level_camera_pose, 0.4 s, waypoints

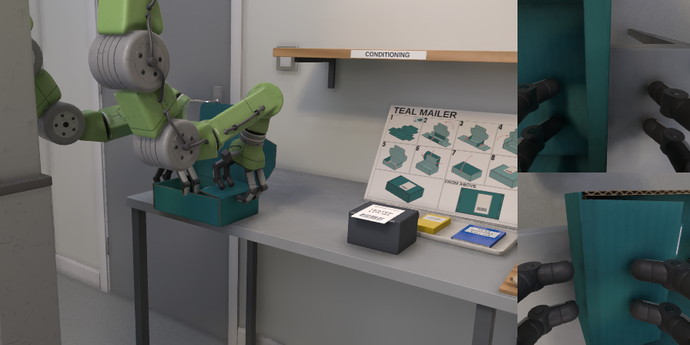R -55 345 1274, -27 94 21, -75 -34 56, 40, tips 18 -29 130, 18 28 130, -18 29 131, -18 -29 131. L -219 394 1413, 2 100 -1, -79 2 61, 72, tips 18 44 147, 18 -44 146, -18 -45 147, -18 44 147. Base. Camera 1211, 0 22 98, 100 -2 0
R486586568473594521425466556040t500500500i500500500m500500500r500500500 L445598603502600499421502561072t500500500i500500500m500500500r500500500 B500500500

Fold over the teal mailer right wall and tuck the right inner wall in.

R483595565483598514422478558018t500510496i500486495m500485494r500515494 L445602603498600502420497560086i500486501m500505500
